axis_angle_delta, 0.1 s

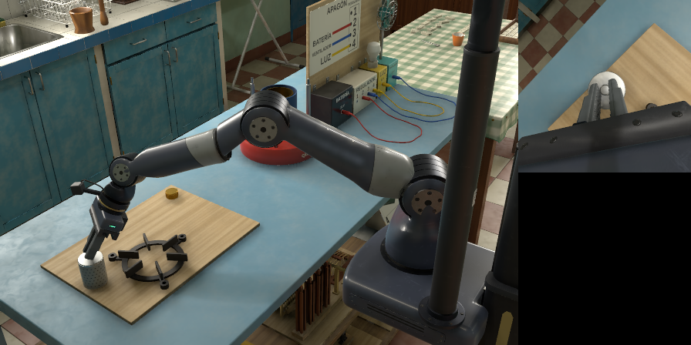R 679 425 103, 27 46 -84, 86 -51 0, 15. Base. Camera -332 1063 970, 53 -67 -51, -80 -60 -4

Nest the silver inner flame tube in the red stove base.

position: 0.1 -0.4 3.2; rotation: 0.63 -0.78 -0.07 0.2; gripper: 0.0
base: 0.0 0.0 0.0
